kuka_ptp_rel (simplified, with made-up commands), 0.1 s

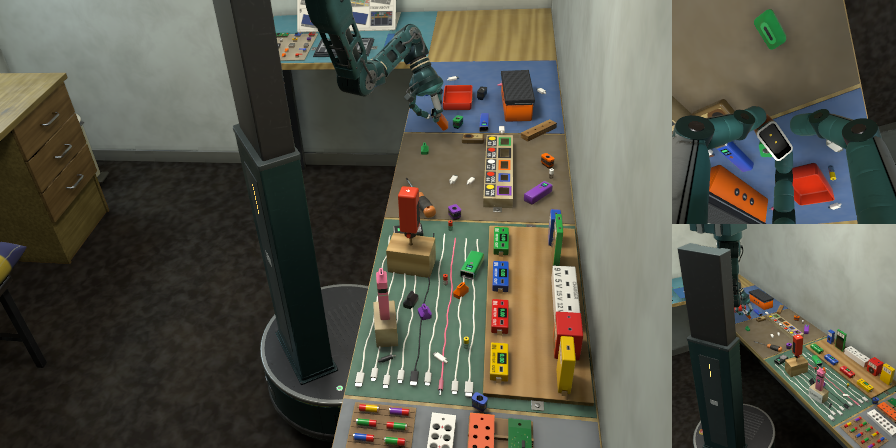R joints -32 13 85 -39 -109 -64, 434 134 91, 16 3 -99, 0 100 3, 32, tips 0 -28 152, 14 8 147, -26 15 152. Torso joints 811. Base. Camera -461 -1531 1148, 25 75 -61, 92 -38 -10

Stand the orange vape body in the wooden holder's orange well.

PTP_REL {A1 2.10, A2 -0.70, A3 1.17, A4 0.95, A5 0.00, A6 5.19}
GRIP(16.2)
